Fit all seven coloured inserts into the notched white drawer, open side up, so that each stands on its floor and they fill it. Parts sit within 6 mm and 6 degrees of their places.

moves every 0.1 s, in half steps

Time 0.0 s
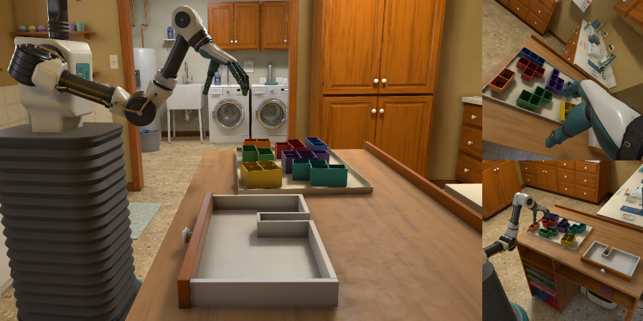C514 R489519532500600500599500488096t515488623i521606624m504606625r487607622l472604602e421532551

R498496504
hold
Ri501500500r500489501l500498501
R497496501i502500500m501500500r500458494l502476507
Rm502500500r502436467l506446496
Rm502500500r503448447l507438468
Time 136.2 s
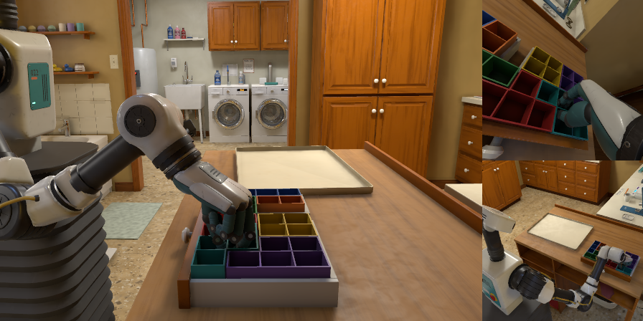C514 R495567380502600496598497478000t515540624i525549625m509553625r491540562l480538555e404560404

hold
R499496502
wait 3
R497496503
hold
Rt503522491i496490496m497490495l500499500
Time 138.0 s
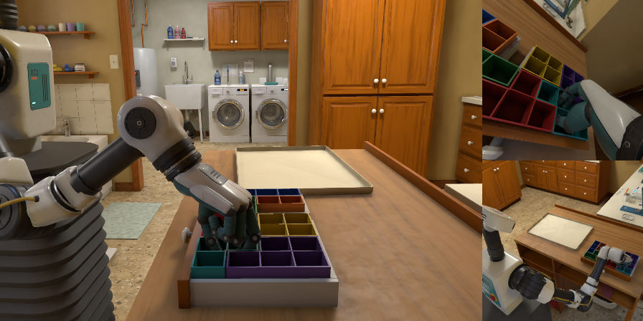C514 R495567380502600496598497478018t515530625i524563625m507563625r491540565l479538558e404560404

R499482502l500500501
R499468502
R497452501l500501501
R497446503
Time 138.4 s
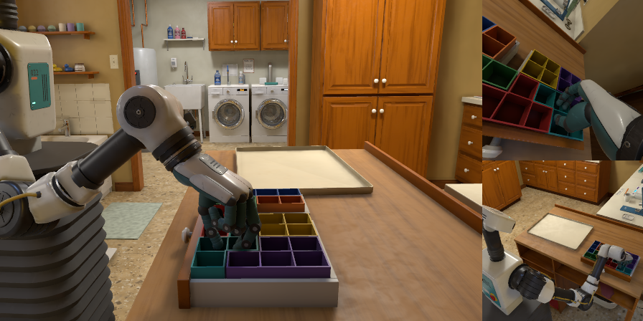C514 R495562380502600496598497478017t515531625i524563625m507563625r491540566l478538559e406558404

R497460501
hold
hold
hold
hold
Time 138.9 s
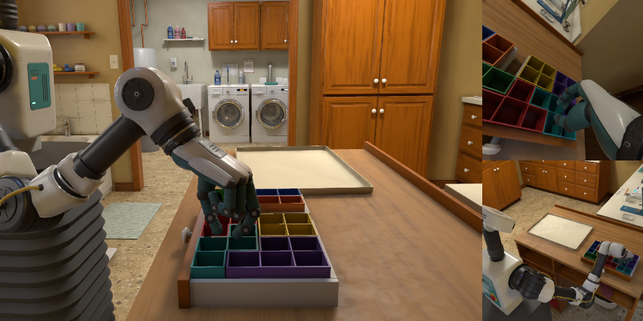C514 R495558380502600496598497478017t515531625i524563625m507563625r491540566l478539559e408556403

R498476504t500493500i500507500m500507500
R495454502t500486500i500514500m500514500
R479424493502494501500
R455410483502488501500
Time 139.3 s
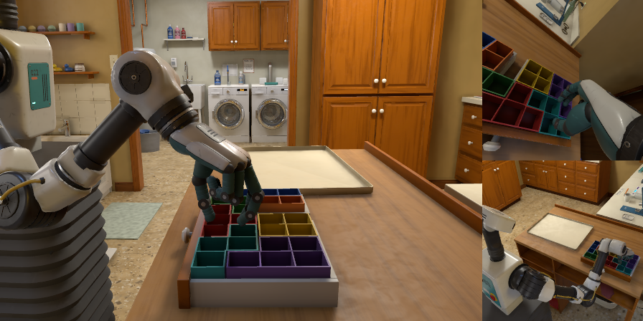C514 R494550379502600496598497479039t515520625i524574625m507574625r491540566l478539559e410553401

R432420470504482502500
R419442465505478502500
R422460468505478504500
R438470477503482503500
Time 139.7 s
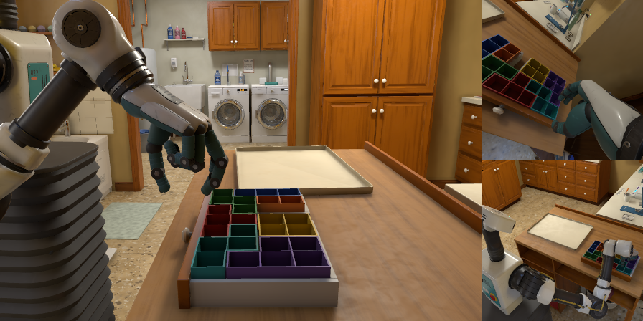C514 R480538373501600499600499492045t515517625i524577625m507577625r491540566l478539559e396543379

R463480490504488502500
R483486499
R495494502
hold
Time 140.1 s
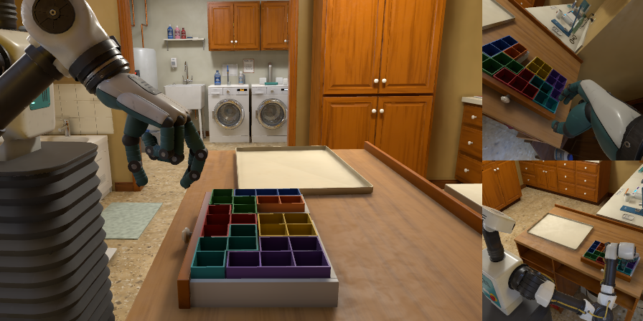C514 R475535371500600500600500498045t515517625i524577625m507577625r491540566l478539559e388536371

R497496501
hold
hold
hold
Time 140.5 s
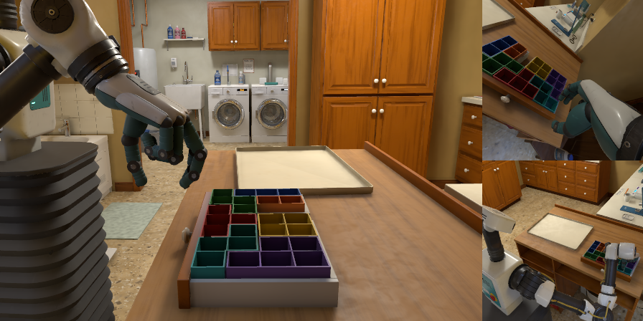C514 R475535371500600500600500498045t515517625i524577625m507577625r491540566l478539559e387536371

hold
hold
hold
hold
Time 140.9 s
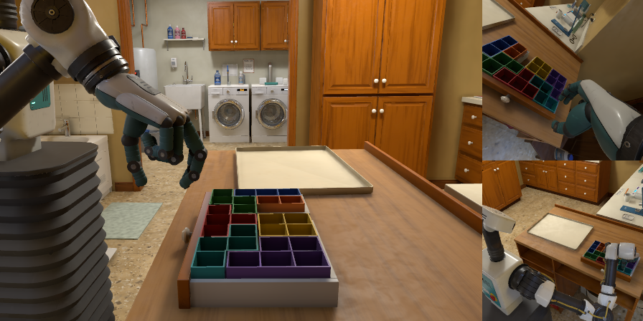C514 R475535371500600500600500498045t515517625i524577625m507577625r491540566l478539559e387536371

hold
hold
hold
hold
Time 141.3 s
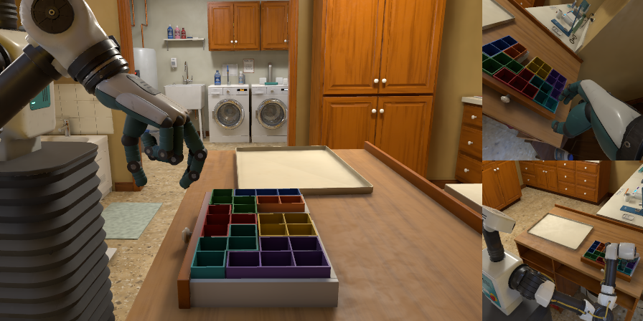C514 R475535371500600500600500498045t515517625i524577625m507577625r491540566l478539559e387536371

done
